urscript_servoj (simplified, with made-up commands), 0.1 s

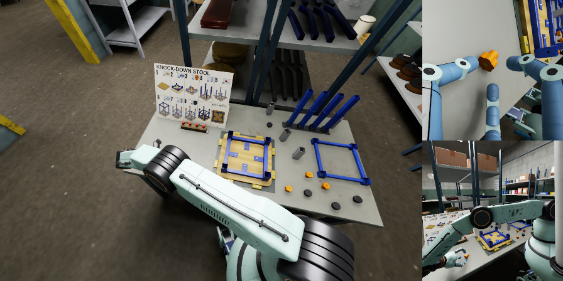R joints -46 80 47 -44 95 -151, 431 276 43, 8 -84 -53, -83 -35 43, 41, tips 0 -29 146, 24 14 146, -25 15 146. Torso joints 267. Base. Camera 42 195 783, 54 -12 -84, -21 -98 0
servoj([-0.8082, 1.3940, 0.8197, -0.7706, 1.6639, -2.6395])
rq_move(181)
set_thumb([0.000, -0.029, 0.146])
set_index([0.024, 0.014, 0.146])
set_middle([-0.025, 0.015, 0.146])
set_torso([0.267])
set_base([0.000, 0.000, 0.0000])

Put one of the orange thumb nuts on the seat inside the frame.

servoj([-0.8018, 1.3969, 0.8224, -0.7678, 1.6602, -2.6333])
rq_move(182)
set_thumb([0.000, -0.030, 0.146])
set_middle([-0.025, 0.014, 0.146])
